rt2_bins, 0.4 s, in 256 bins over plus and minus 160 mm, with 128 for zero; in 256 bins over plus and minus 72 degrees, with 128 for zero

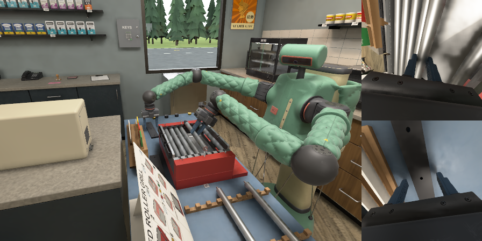R 891 -352 33, 0 1 -100, -100 -6 0, 70. L 717 53 154, 57 0 -82, -82 1 -57, 24. Base. Camera 1038 898 613, -26 -88 -40, -96 28 0

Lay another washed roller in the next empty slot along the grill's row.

0 128 128 128 128 128 128 93 127 128 125 127 128 129 255 128 128 128
